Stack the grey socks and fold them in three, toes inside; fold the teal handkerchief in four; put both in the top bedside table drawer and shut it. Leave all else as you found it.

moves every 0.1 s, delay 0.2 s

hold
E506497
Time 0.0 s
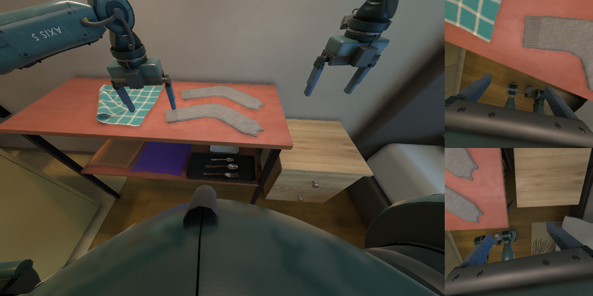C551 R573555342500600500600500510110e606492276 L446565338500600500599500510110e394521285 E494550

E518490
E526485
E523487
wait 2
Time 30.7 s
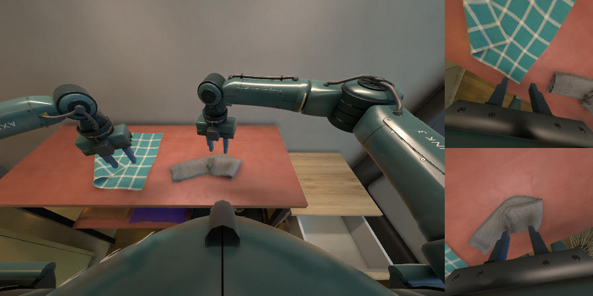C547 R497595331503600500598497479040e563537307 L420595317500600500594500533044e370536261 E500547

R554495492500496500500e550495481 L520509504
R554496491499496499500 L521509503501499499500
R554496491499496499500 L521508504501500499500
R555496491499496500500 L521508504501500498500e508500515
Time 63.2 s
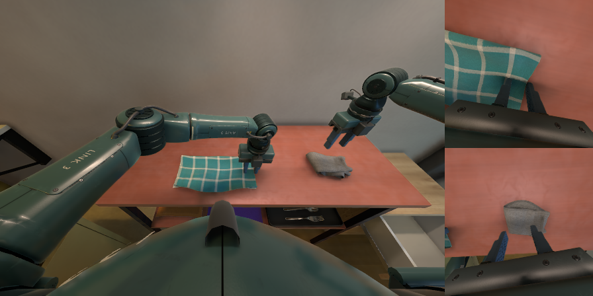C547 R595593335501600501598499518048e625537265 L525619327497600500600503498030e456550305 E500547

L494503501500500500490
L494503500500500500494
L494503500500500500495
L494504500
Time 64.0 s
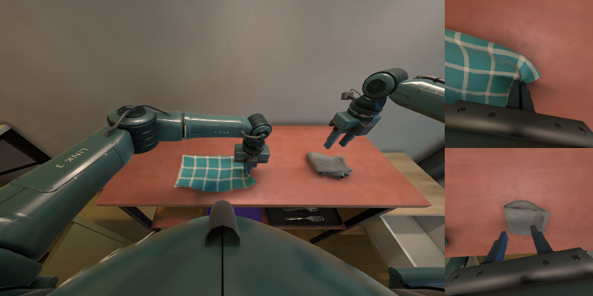C547 R595593335501600501598499518048e625537265 L521619326497600500600503498003e452550306 E500547

L494475500500500497500
L495477500
L497485500
hold
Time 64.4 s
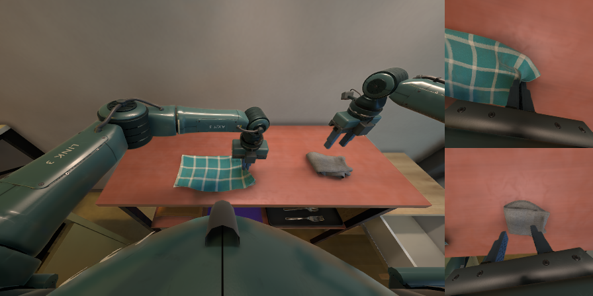C547 R595593335501600501598499518048e625537265 L519613326499600500600501498003e448546307 E500547

hold
hold
L495494500500500497500
L489486501500500495500
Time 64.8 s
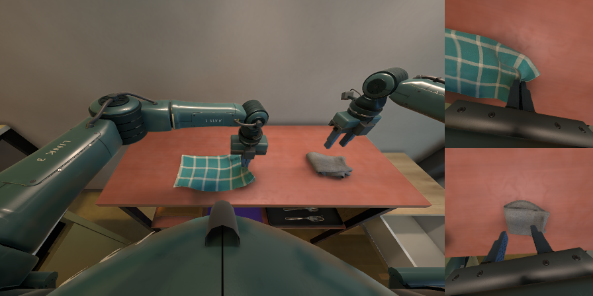C547 R595593335501600501598499518048e625537265 L518609326500600500600500498003e446545307 E500547

L479475502500500491500
L471469501499500488500
L462469501499500486500
L457477501500500485500
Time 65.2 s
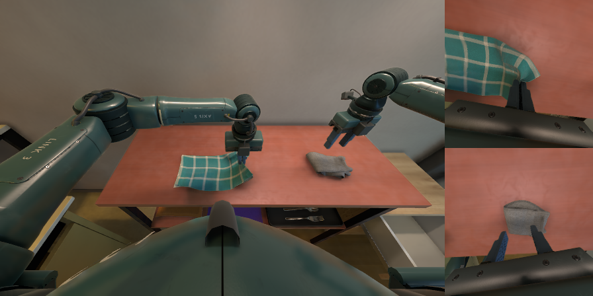C547 R595593335501600501598499518048e625537265 L514604327507600500600493498003e437543307 E500547

L452487501500500485500
L451496501499500485500
L452507502499500485500
L452516502499500485500
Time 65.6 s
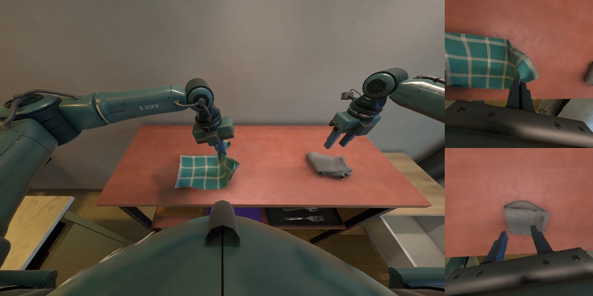C547 R595593335501600501598499518048e625537265 L496593327528596500596472498003e410542301 E500547

L454524501499500486500
L457529501500500488500
L463532501500500492500
L470532501500500494504
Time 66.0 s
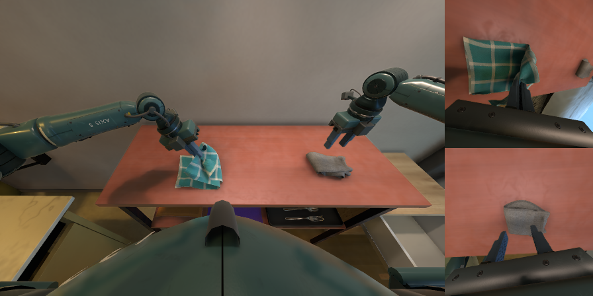C547 R595593335501600501598499518048e625537265 L476599327549587499587451498002e388550285 E500547

L480526500
L487520500500500499511
L491512500
L492506500500500500511
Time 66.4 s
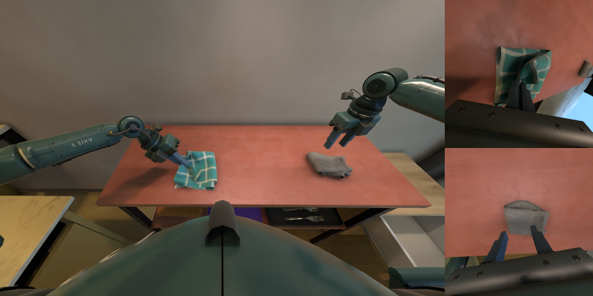C547 R595593335501600501598499518048e625537265 L464610328557582499582443498003e380556274 E500547

L493501500500500501500
L492500500500500504500e498494500
L488501500500500508500e499490503
L484500501500500513504
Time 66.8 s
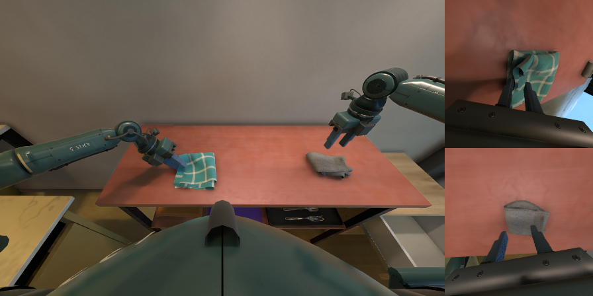C547 R595593335501600501598499518048e625537265 L460615328558582499582442498023e379557273 E500547

L483495501500500516500
L486487501500500518504
R498502500500501499500 L495478500501500519500
R496504501500502498500 L506473500501500519507
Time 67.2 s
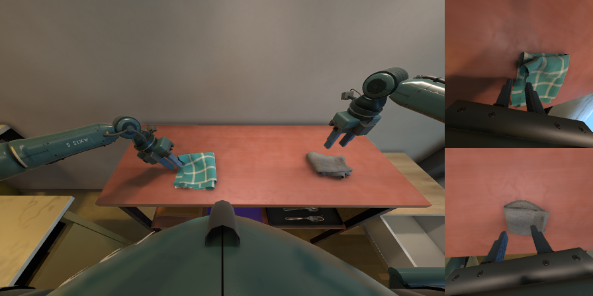C547 R595592335501600501598499518048e625537265 L454614328543590499590457498027e379552274 E500547

R492508501500504496500 L522476500500500519500
R489511501500505495500 L536483499500500517504
R489515500500505493500 L547491498500500515500
R491517499501504492500 L551498498500500512500
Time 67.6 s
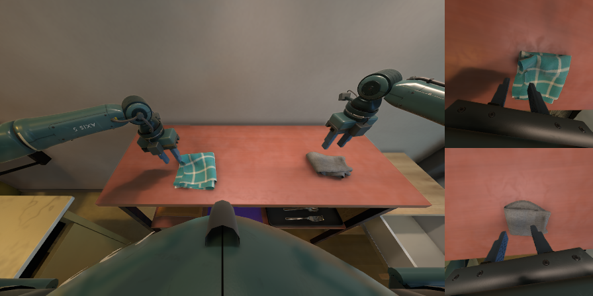C547 R593594335504600501599496515048e624538267 L456604328517599500599483498038e386546284 E500547

R494518498501502492500 L551505498500500508500
R496517497501501493500 L549510497500500505500
R498514497500500495500 L538509497500500503500
R500509498500500497500 L525506498
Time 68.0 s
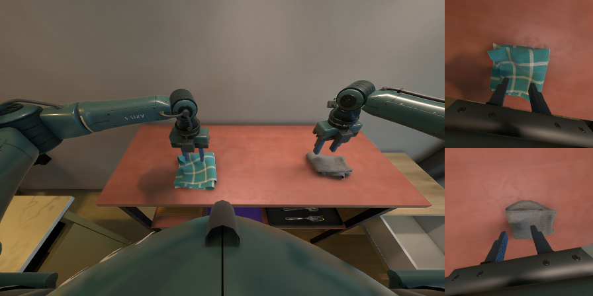C547 R589601335515599501598485509048e622540271 L476603327498600500600502498042e407544300 E500547

R500504499500500498500 L512503499
hold
hold
hold
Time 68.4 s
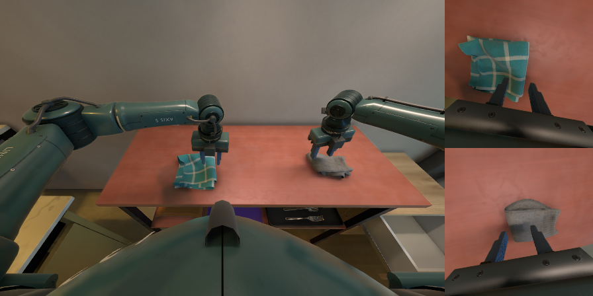C547 R589605334520598502598480509048e621541272 L487605327495600500600505498042e419546304 E500547

R500510503 L502510500
R501520505e497504504 L504520500
R501528505e496507505 L505528500500501501500
R501529504e496507505 L504529500
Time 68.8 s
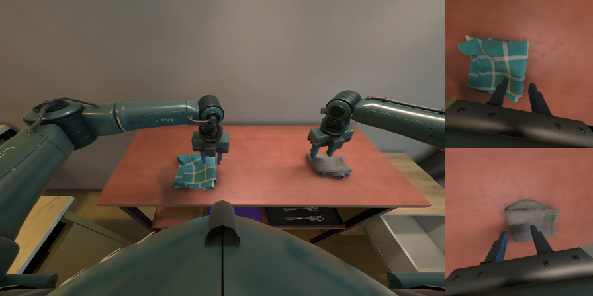C547 R589606334521598502597479509048e621542272 L488607327495600500600505498042e419547304 E500547

R500524503 L502524499
R500515502501500501492 L501515500500500499493
R502507500 L499506500
R503505499500499500485 L497504500500500500488
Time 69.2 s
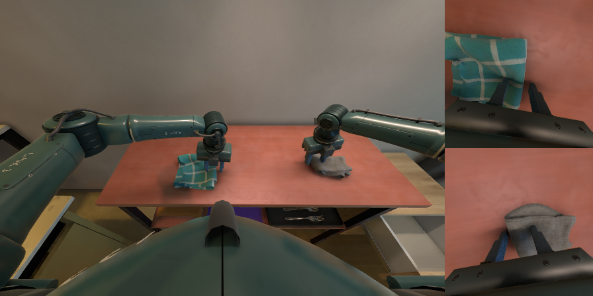C547 R589618336521598502597479509048e618544275 L490618326494600500600506497042e422552304 E500547

R504505500 L496504500
R504505500499500501490 L495504500500500500490
R505506500499500502490 L494504500
R505506500500500502490 L494504500499500500492
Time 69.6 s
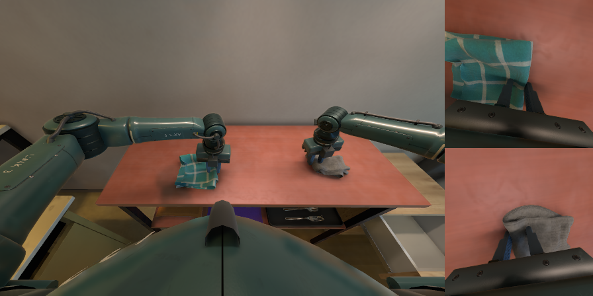C547 R591618337522598503597478509029e619545275 L489619327495600501600505497025e421553304 E500547

R506507500500500501490 L494504501
R507507499499500500493 L495504500499500500495
R507507499499500500494 L495504500500500500495
R506507500 L496504500
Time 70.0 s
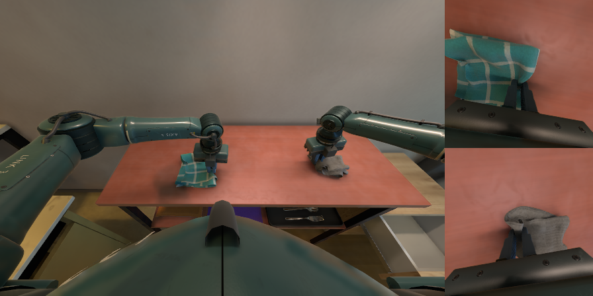C547 R592618337521598503597479509013e620544274 L487619327495600500600505497009e420553303 E500547

R505505499499500502500 L496502500
R505501499499501504500 L496497501
R506490499499501509500 L495484501499500499500
R508478500499500513500 L495471501500500497500
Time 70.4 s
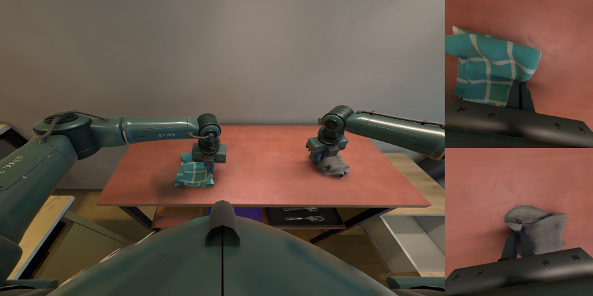C547 R594618337520598503597479510009e620544273 L486619327496600501600504497003e418552303 E500547

R507474500499500513500 L495470500500500496500
R504479500499500510500 L495478500
R501489501499500506500 L497488501
R500496501
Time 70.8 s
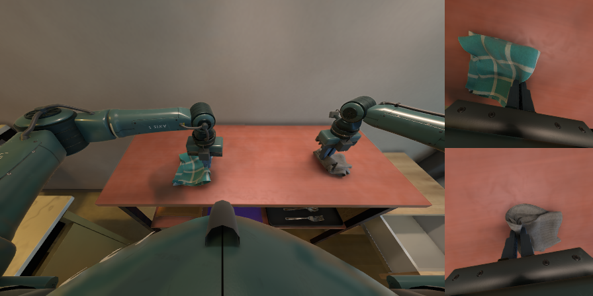C547 R596610337505600501599495509008e623542268 L483610327499600500600501497003e413548302 E500547

hold
hold
hold
hold
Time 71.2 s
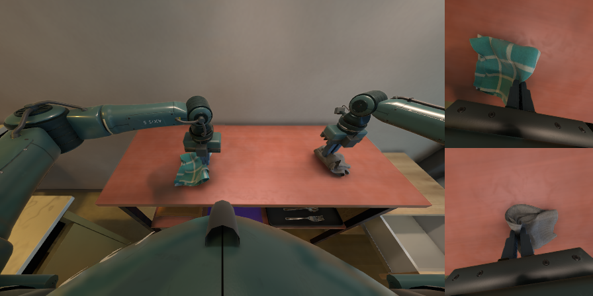C547 R597608337500600500600500509008e624542267 L483607327500600500600500497003e412547301 E500547

hold
L500500500500500499500
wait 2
R502495500 L499495500
R503487500 L498487500
R506475500 L495475500
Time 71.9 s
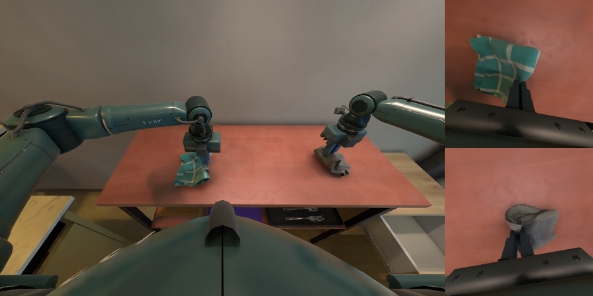C547 R597608337500600500600500509008e624542267 L483607327500600500600500497003e412547301 E500547

R507465500 L492465500500499500500
R503459500 L492460501
R495459499e499485500 L494459503e495477500
R480467497500502500500 L498467505
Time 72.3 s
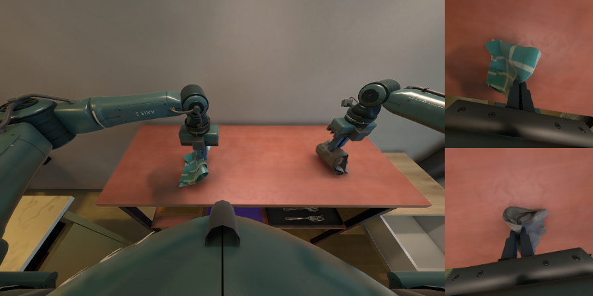C547 R598600337500600500600500509008e624539266 L481599327501600500600499497003e410542301 E500547

R466475496500503500500 L501475506500499500500
R455483495499503501500 L505483507
R450487494499504501500 L507487509500499500500
R451490493500504500500 L508490508500499500500
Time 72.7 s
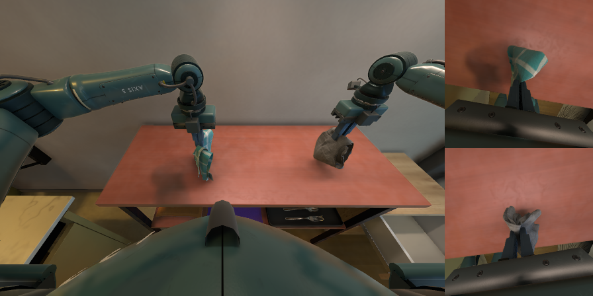C547 R593585336500600501600500507008e623535268 L479584328501600500600499498003e409535301 E500547

R457492494500503500500 L506492507500499500500
R467493496500502501500 L504493505500499500500
R479496498500502501500 L503496504
R490498499 L502498502
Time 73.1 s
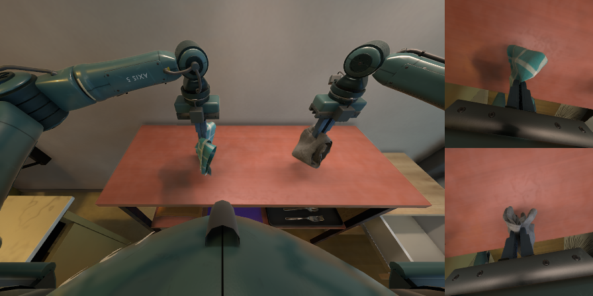C547 R574579333500600500600500502008e619533275 L482579331501600500600499500003e413532302 E500547

R497500499
hold
R500500500
hold
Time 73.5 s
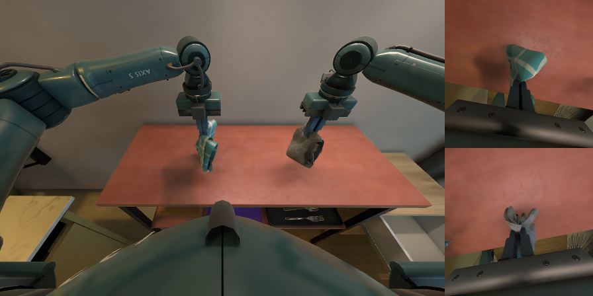C547 R566578332500600500600500500008e617533277 L483577333501600500600499500003e414532303 E500547

hold
hold
hold
hold
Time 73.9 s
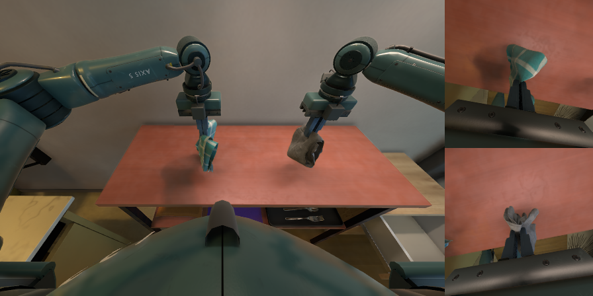C547 R566578332500600500600500500008e617533277 L483577333501600500600499500003e414532303 E500547

hold
hold
hold
hold
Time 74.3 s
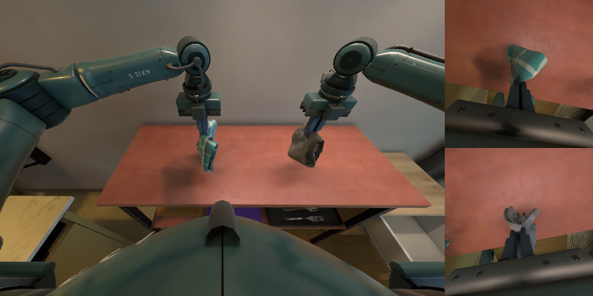C547 R566578332500600500600500500008e617533277 L483577333501600500600499500003e414532303 E500547

hold
hold
hold
hold
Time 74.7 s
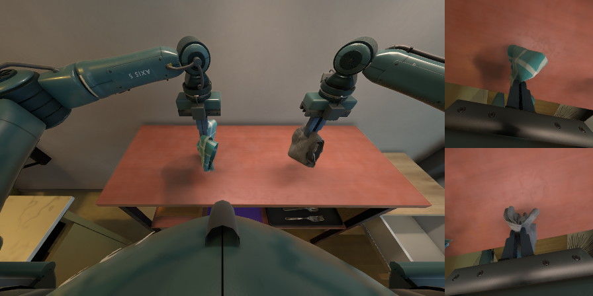C547 R566578332500600500600500500008e617533277 L483577333501600500600499500003e414532303 E500547

B500499500
B500498500
B499496500
B498494500
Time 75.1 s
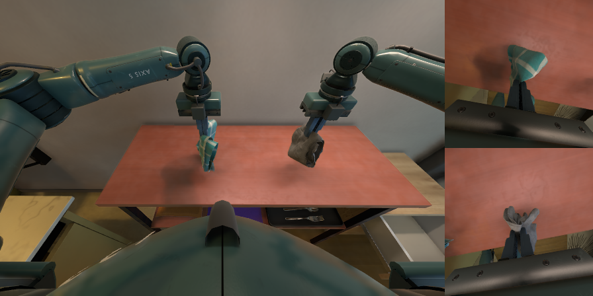C547 R566578332500600500600500500008e617533277 L483577333501600500600499500003e414532303 E500547

B498493500
B498491500
B497489500
B497487500
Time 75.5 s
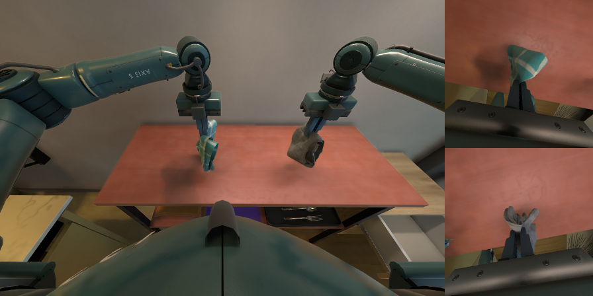C547 R566578332500600500600500500008e617533277 L483577333501600500600499500003e414532303 E500547

B496486500
B496485500
B496483500
B495481500
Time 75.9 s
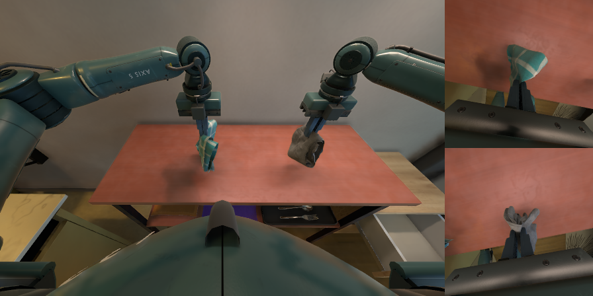C547 R566578332500600500600500500008e617533277 L483577333501600500600499500003e414532303 E500547

B495480500
B494479500
B494477501
B494475501
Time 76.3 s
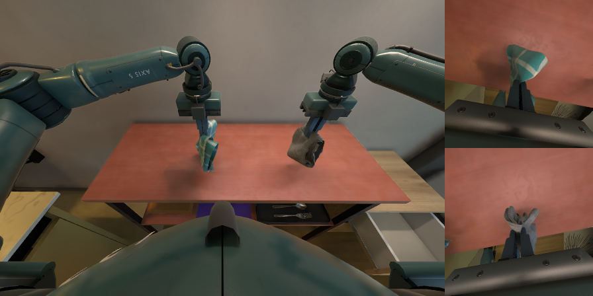C547 R566578332500600500600500500008e618533277 L483577333501600500600499500003e415532302 E500547

B494474500
B493472500
B492471500
B492470500
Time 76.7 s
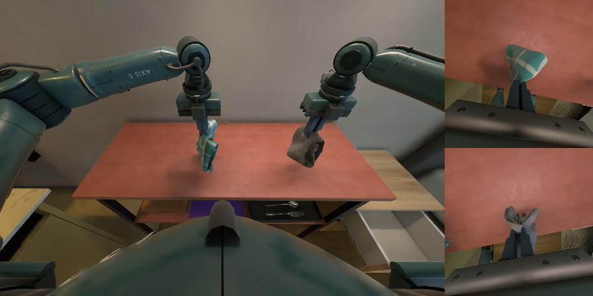C547 R566578332500600500600500500008e618533277 L483577333501600500600499500003e416532303 E500547

B492469500
B492468500
B491466500
B491466500
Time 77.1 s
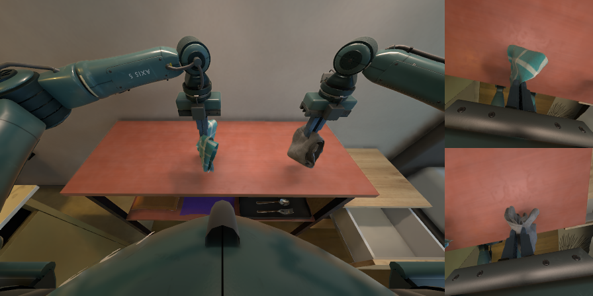C547 R566578332500600500600500500008e617533277 L483577333501600500600499500003e414532303 E500547

B491465501
B491464501
B490462500
B490462500
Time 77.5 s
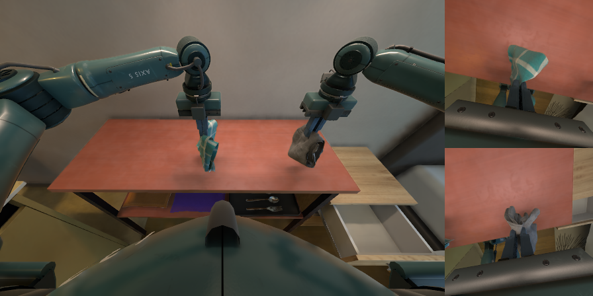C547 R566578332500600500600500500008e617533277 L483577333501600500600499500003e414532303 E500547

B490462500
B490461500
B490460500
B490459501
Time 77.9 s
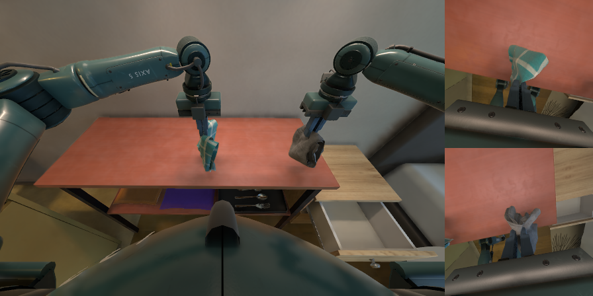C547 R566578332500600500600500500008e617533277 L483577333501600500600499500003e414532303 E500547

B489459501
B489459500
B489458500
B490458500
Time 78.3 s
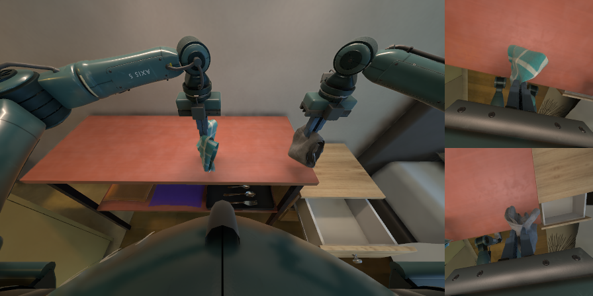C547 R566578332500600500600500500008e617533277 L483577333501600500600499500003e414532303 E500547

B489458500
B489458500
B489458501
B489458501
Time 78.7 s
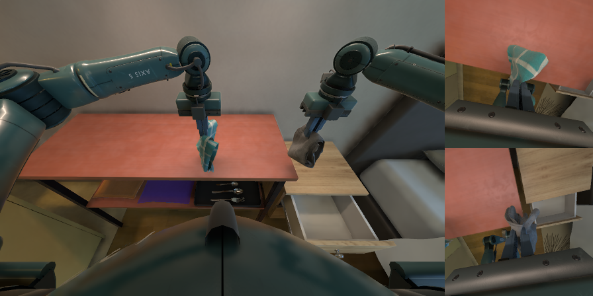C547 R566578332500600500600500500008e617533277 L483577333501600500600499500003e414532303 E500547

B489458500
B489458500
B490459500
B490459500
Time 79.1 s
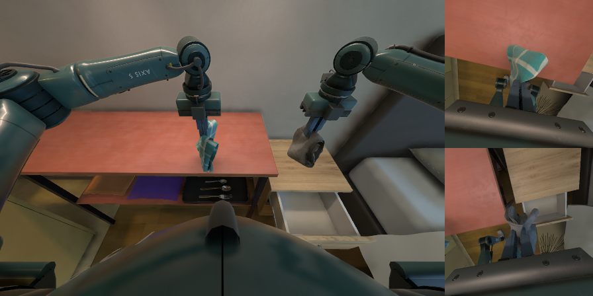C547 R566578332500600500600500500008e619533277 L483577333501600500600499500003e417532302 E500547

B490459500
B489459500
B489460501
B490461501
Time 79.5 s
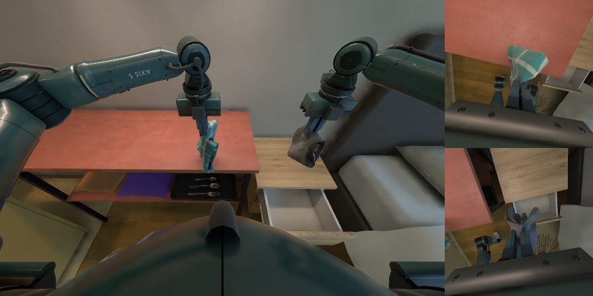C547 R566578332500600500600500500008e617533277 L483577333501600500600499500003e414532303 E500547

B490462500
B490462500
B491463500
B491464500
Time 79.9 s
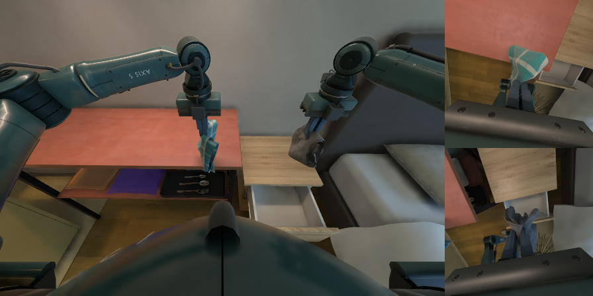C547 R566578332500600500600500500008e617533277 L483577333501600500600499500003e415532303 E500547

B491465500
B491465500
B491466500
B492468500
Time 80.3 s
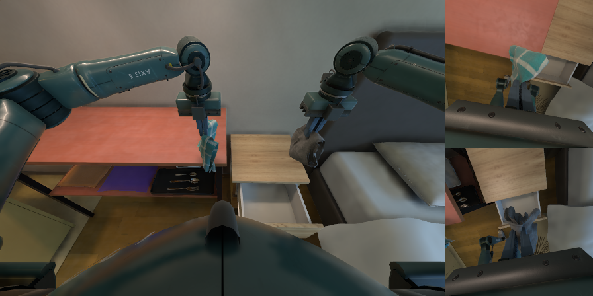C547 R566578332500600500600500500008e619533277 L483577333501600500600499500003e416532302 E500547

B492469501
B493471501
B493472500
B493473500
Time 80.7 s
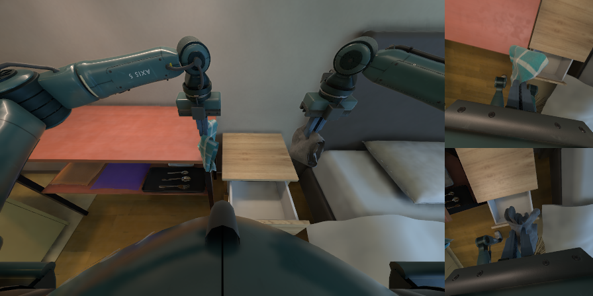C547 R566578332500600500600500500008e617533277 L483577333501600500600499500003e414532303 E500547

B493474500
B494476500
B494478500
B494479500
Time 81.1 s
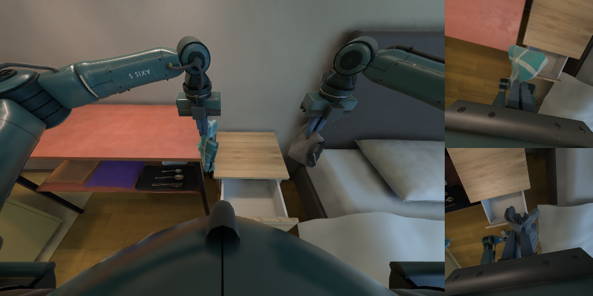C547 R566578332500600500600500500008e617533277 L483577333501600500600499500003e414532303 E500547

B495480500
B496481500
B496483500
B496485500
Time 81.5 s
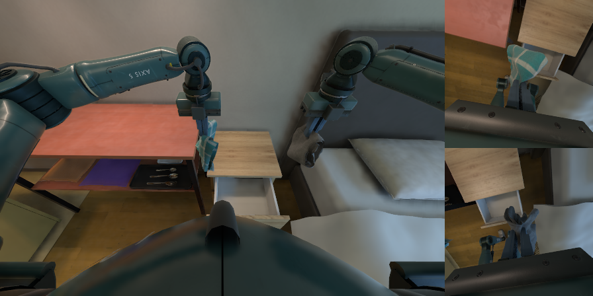C547 R566578332500600500600500500008e617533277 L483577333501600500600499500003e414532303 E500547

B496487500
B497488501
B497490501
B498492500
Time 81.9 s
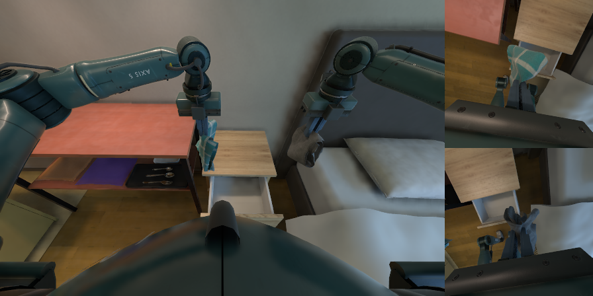C547 R566578332500600500600500500008e617533277 L483577333501600500600499500003e414532303 E500547

B498494499
B499495500
B499496500
hold
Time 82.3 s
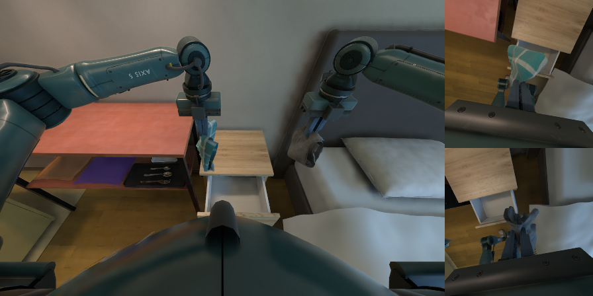C547 R566578332500600500600500500008e617533277 L483577333501600500600499500003e414532303 E500547

hold
hold
hold
hold
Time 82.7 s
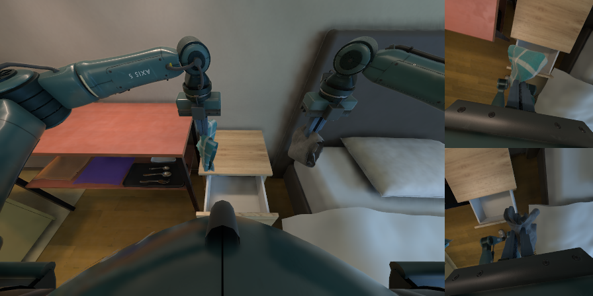C547 R566578332500600500600500500008e617533277 L483577333501600500600499500003e414532303 E500547

hold
hold
R500501500 L500501500
R500505500e500505500 L500505500e500505500
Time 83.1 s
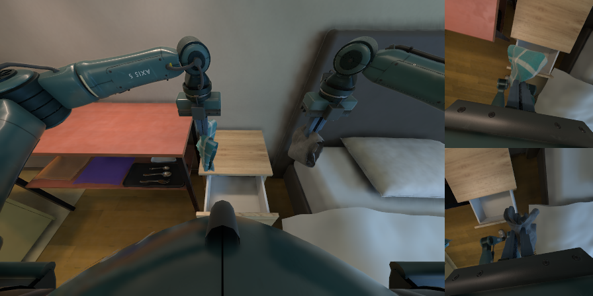C547 R566578332500600500600500500008e617533277 L483577333501600500600499500003e414532303 E500547

R500510500e500510500 L500510500e500510500
R500515500e500515500 L500515500e500515500
R500519500e500519500 L500519500e500519500
R500523500e500522500 L500523500e500522500
